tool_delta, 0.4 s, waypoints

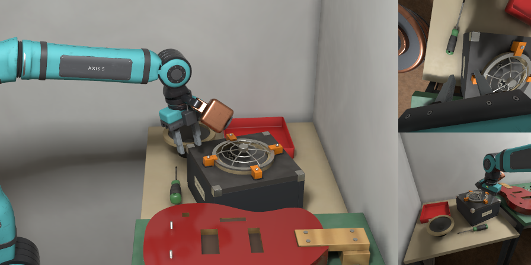R -41 862 1543, 16 99 0, 81 -14 56, 44. Base. Camera 1814, -1 47 88, 100 2 0

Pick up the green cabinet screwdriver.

R550474544490497567500 B500500500
